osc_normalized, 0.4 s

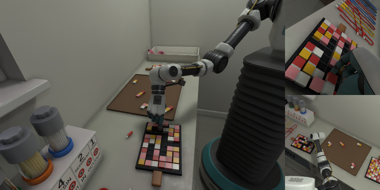R 636 -210 41, -1 2 -100, 74 68 1, 27, tips 15 18 124, 15 74 125, 6 45 62, -10 43 56, -22 41 51. Base. Camera 975 179 526, -46 -71 -53, -81 58 -7

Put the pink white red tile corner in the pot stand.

[0.001, 0.001, -0.067, 0.000, 0.000, 0.000, 0.75, -0.003, -0.035, 0.009, -0.004, 0.035, 0.009, 0.000, 0.000, 0.000, 0.000, 0.000, 0.000, 0.000, 0.000, 0.000, 0.000, 0.000, 0.000]
